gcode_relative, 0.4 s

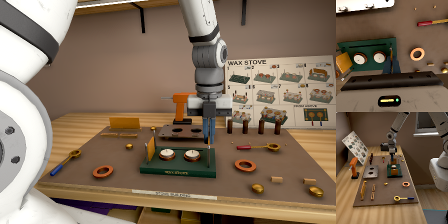R 497 -133 87, 0 1 -100, 14 -99 -1, 3. Base. Camera -13 -204 329, 90 33 -30, 32 -94 -6

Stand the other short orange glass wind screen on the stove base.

G91 G1 X1.5 Y0.4 Z-7.9 A0.0 B0.0 C0.0 S0.0
